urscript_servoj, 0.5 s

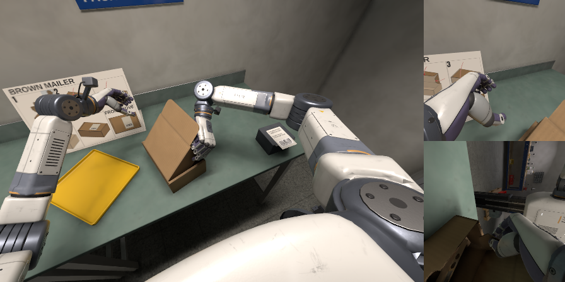R joints 71 43 -78 91 -51 97 19, 432 -112 127, -11 73 -68, -97 -23 -10, 0, tips 17 43 121, 17 55 123, 6 45 63, -10 43 56, -22 42 51. L joints 53 18 -33 82 50 -59 39, 708 35 205, 9 -65 -76, -98 6 -16, 66, tips 15 -7 124, 21 -88 125, 4 -87 125, -12 -87 122, -27 -87 110. Torso joints 729. Base. Head -26 49. Camera 119 -34 577, 59 -28 -76, -44 -90 0
servoj([1.2370, 0.7444, -1.3531, 1.5956, -0.8952, 1.6971, 0.3234]) # right
rq_move(255) # right
set_thumb([0.017, 0.043, 0.121]) # right
set_index([0.017, 0.055, 0.123]) # right
set_middle([0.006, 0.045, 0.063]) # right
set_ring([-0.010, 0.043, 0.056]) # right
set_little([-0.022, 0.042, 0.051]) # right
servoj([0.9237, 0.3206, -0.5805, 1.4291, 0.8804, -1.0346, 0.6864]) # left
rq_move(81) # left
set_thumb([0.015, -0.007, 0.124]) # left
set_index([0.021, -0.088, 0.125]) # left
set_middle([0.004, -0.087, 0.125]) # left
set_ring([-0.012, -0.087, 0.122]) # left
set_little([-0.027, -0.087, 0.110]) # left
set_torso([0.729])
set_base([0.000, 0.000, 0.0000])
set_head([-0.4515, 0.8607])

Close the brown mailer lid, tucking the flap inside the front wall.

servoj([1.2386, 0.7405, -1.3580, 1.5948, -0.9051, 1.6946, 0.3304]) # right
set_thumb([0.025, 0.074, 0.102]) # right
set_index([0.025, 0.021, 0.101]) # right
set_ring([-0.010, 0.043, 0.055]) # right
servoj([0.7821, 0.4981, -0.5110, 1.6370, 1.1394, -0.8611, 0.2623]) # left
rq_move(61) # left
set_thumb([0.015, -0.002, 0.124]) # left
set_index([0.021, -0.090, 0.125]) # left
set_middle([0.004, -0.091, 0.125]) # left
set_ring([-0.012, -0.091, 0.122]) # left
set_little([-0.027, -0.093, 0.108]) # left
